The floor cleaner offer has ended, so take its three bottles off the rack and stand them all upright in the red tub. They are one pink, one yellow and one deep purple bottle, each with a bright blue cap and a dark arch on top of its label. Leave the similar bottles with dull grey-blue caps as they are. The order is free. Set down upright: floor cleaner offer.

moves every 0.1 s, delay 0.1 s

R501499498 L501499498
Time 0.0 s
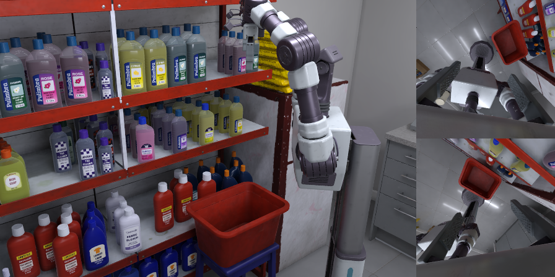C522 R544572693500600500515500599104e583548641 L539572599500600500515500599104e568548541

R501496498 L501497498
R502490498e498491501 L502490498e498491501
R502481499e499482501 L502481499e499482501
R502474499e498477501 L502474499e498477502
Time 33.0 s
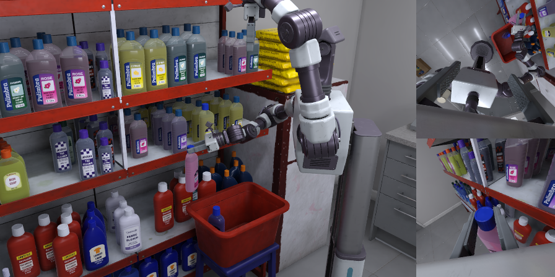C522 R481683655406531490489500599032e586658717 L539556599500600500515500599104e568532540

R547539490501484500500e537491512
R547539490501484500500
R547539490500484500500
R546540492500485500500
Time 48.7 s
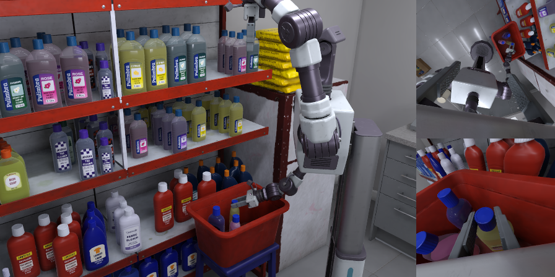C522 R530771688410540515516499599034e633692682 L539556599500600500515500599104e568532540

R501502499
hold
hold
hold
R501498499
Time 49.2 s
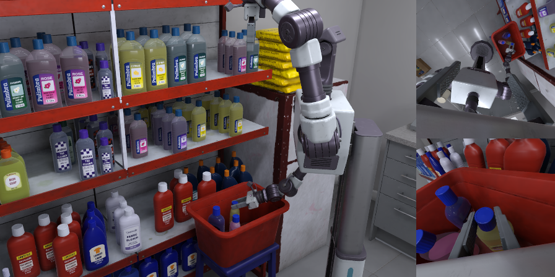C522 R530771688410540515516499599034e633692681 L539556599500600500515500599104e568532540

hold
hold
hold
hold
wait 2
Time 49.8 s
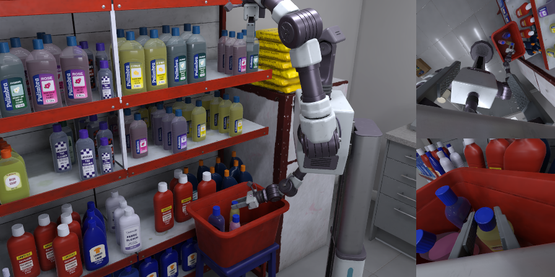C522 R530771688410541515516499599034e633692681 L539556599500600500515500599104e568532540

hold
R501499499500500500526
hold
hold
hold
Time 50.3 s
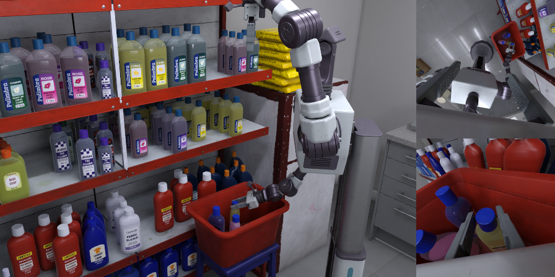C522 R530771688410540515516500599050e633692681 L539556599500600500515500599104e568532540

hold
hold
hold
R500494499
R500487499
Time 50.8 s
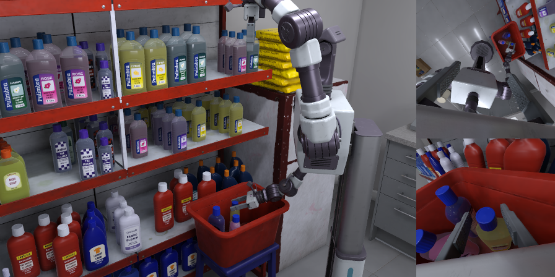C522 R530771688410541515516500599060e633692682 L539556599500600500515500599104e568532541

R501474500
R501461499
R500450499
R500444499
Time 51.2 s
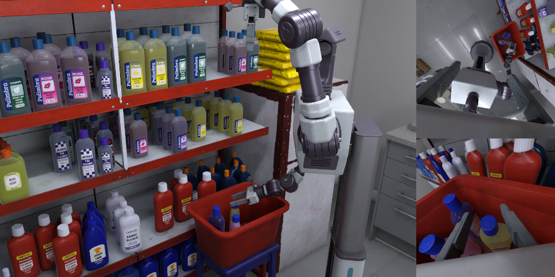C522 R530760688410541515516499599060e639685689 L539556599500600500515500599104e568532540

R501442499
R501441499e509468529
R500444499e506469527
R500448499
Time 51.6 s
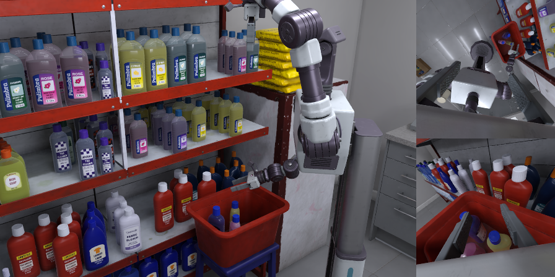C522 R530737688410541515516499599060e643672700 L539556599500600500515500599104e568532540

R500458499
R500469499
R500482499
hold
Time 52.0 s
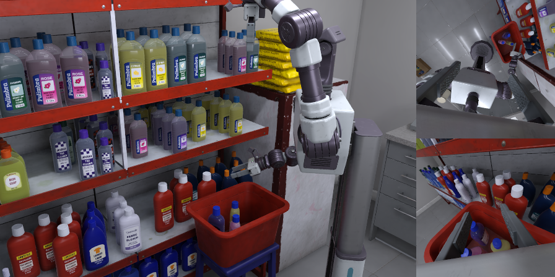C522 R530722688410541515516499599060e644665705 L539556599500600500515500599104e568532540

hold
hold
hold
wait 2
R501498500
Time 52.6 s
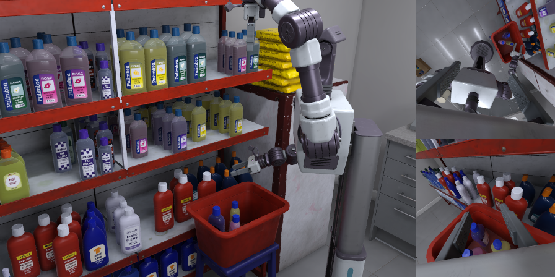C522 R530722688410541515516499599060e644666705 L539556599500600500515500599104e568532540

hold
hold
hold
hold
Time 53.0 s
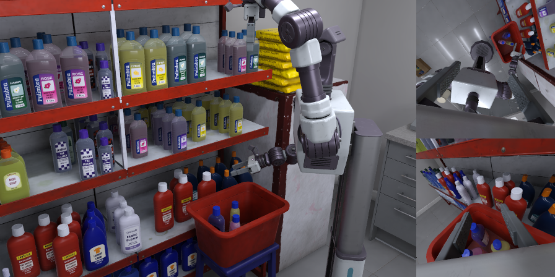C522 R530722688410541515516499599060e644665705 L539556599500600500515500599104e568532540

hold
hold
hold
hold
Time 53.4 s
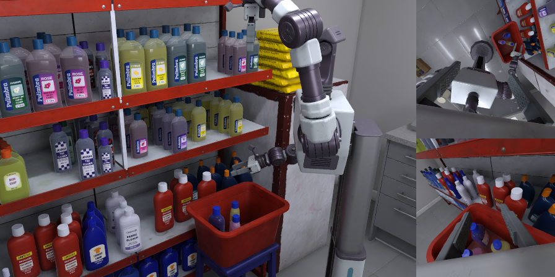C522 R530722688410541515516499599060e644665705 L539556599500600500515500599104e568532540

hold
hold
hold
hold
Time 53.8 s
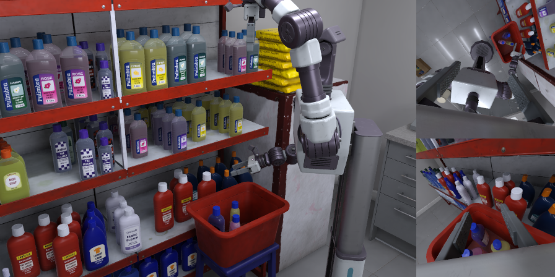C522 R530722688410541515516499599060e644665705 L539556599500600500515500599104e568532540

done
